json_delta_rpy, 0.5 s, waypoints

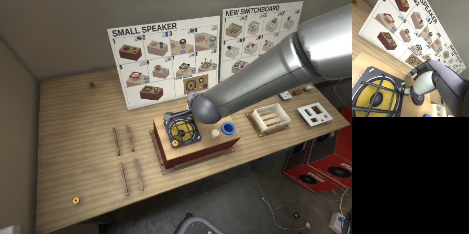R 452 -316 146, 1 -1 -100, 54 -84 1, 17, tips 12 17 105, 13 56 105, 5 37 63, -8 34 55. Base. Camera 346 -9 630, 23 -47 -85, -82 -57 9

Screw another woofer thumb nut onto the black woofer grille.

{"arm": {"position": {"x": -4.8, "y": 2.9, "z": -1.7}, "rotation": {"roll": 0.7, "pitch": 0.3, "yaw": 69.4}, "grip": 0.18, "thumb": {"thumb_x": -0.5, "thumb_y": 3.7, "thumb_z": -0.7}, "index": {"index_x": -0.3, "index_y": 0.5, "index_z": 0.0}, "middle": {"middle_x": 0.0, "middle_y": -0.1, "middle_z": 0.0}, "ring": {"ring_x": 0.0, "ring_y": 0.0, "ring_z": -1.6}}, "base": {"forward": -0.1, "left": -0.4, "turn_left": 0.0}}
